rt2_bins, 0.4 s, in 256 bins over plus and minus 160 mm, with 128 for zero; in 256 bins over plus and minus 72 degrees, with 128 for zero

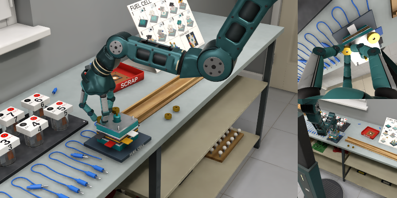R 517 156 99, -2 -1 -100, -86 -51 2, 19, tips 0 -18 152, 15 8 151, -15 9 151. Base. Camera -245 933 744, 53 -70 -48, -80 -60 0

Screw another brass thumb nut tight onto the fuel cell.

0 129 128 128 128 128 126 249 128 126 129 132 129 131 124 129 131 128 128 128
